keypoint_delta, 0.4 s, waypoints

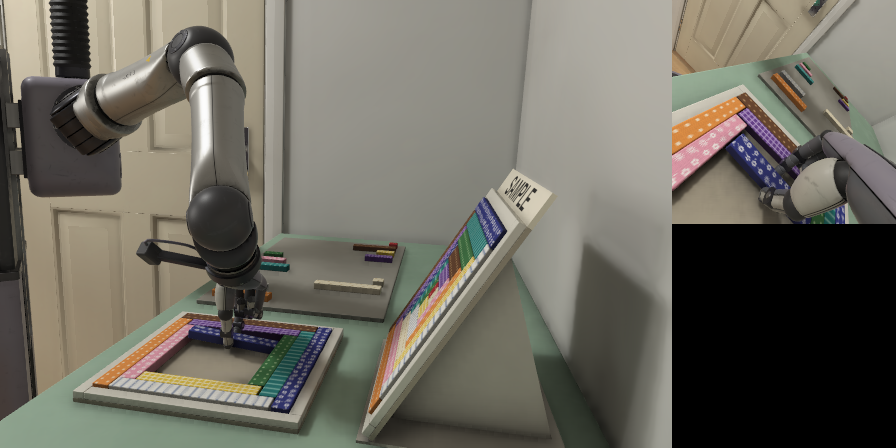R -125 279 653, -8 100 2, 21 0 98, 8, tips 14 24 105, 14 52 106, 5 38 53, -9 36 47. Base. Camera 302, 1 19 98, 100 -3 0

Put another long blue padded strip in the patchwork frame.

R490502494520502508522498517t500498500i500502500m500499501r500500500 B500500501
